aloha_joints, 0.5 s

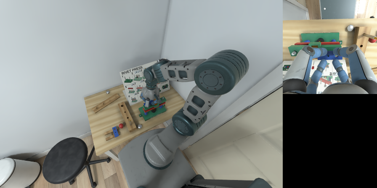R joints 79 -91 -5 136 0 48 -31, 343 -113 183, 1 0 -100, 74 68 1, 28, tips 0 -24 159, 25 0 157, 0 24 158, -25 0 158. Torso joints 589. Base. Head -28 52. Camera 6 128 794, 54 -29 -79, -47 -88 0
[1.379, -1.580, -0.087, 2.371, 0.004, 0.844, -0.544, 0.18, 0.000, -0.024, 0.159, 0.025, 0.000, 0.157, 0.000, 0.024, 0.158, -0.025, 0.000, 0.158, 0.589, 0.000, 0.000, 0.000, -0.488, 0.906]

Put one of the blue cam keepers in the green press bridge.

[1.374, -1.573, -0.065, 2.378, 0.001, 0.818, -0.543, 0.09, 0.000, -0.005, 0.150, 0.004, 0.000, 0.147, 0.000, 0.002, 0.146, -0.002, 0.000, 0.146, 0.589, 0.000, 0.000, 0.000, -0.486, 0.907]
